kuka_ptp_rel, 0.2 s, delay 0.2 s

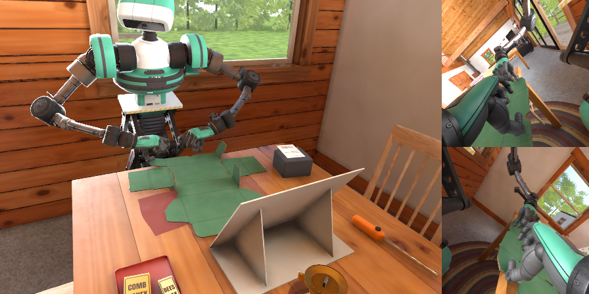R joints 19 52 -38 115 105 -52 -72, 351 -53 32, 0 46 -89, -2 89 46, 30, tips 16 16 107, 16 78 107, 6 44 74, -10 41 66, -22 39 59. L joints 39 63 -62 116 122 -38 -80, 350 62 35, 0 -46 -89, -1 89 -46, 30, tips 16 -16 107, 16 -78 108, 6 -44 74, -10 -40 66, -21 -39 59. Torso joints 222. Base. Camera 1428 -318 607, -80 40 -44, 43 90 4

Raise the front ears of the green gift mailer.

R: PTP_REL {A1 -0.48, A2 -1.06, A3 0.14, A4 -1.45, A5 1.17, A6 -0.39, A7 -1.96}
L: PTP_REL {A1 -1.37, A2 -1.09, A3 0.73, A4 -1.32, A5 1.58, A6 -0.47, A7 -2.76}
L: GRIP(29.8)
